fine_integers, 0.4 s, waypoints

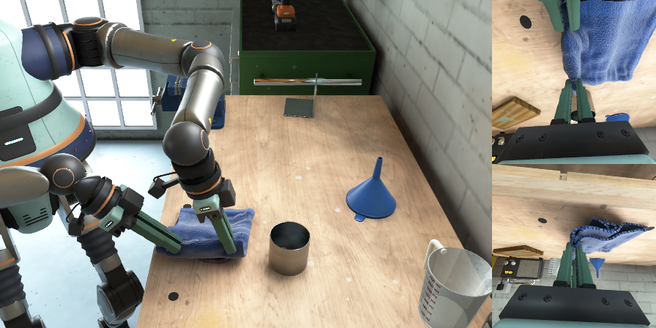R 514 156 60, 42 58 -70, -80 61 2, 6. L 577 238 60, 16 23 -96, -79 61 1, 8. Camera 1048 -87 652, -64 49 -58, 60 80 0
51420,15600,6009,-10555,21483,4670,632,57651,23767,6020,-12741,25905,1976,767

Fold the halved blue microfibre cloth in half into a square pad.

52281,14939,4902,-10550,21368,4612,484,58457,23030,4820,-12765,25858,1928,504
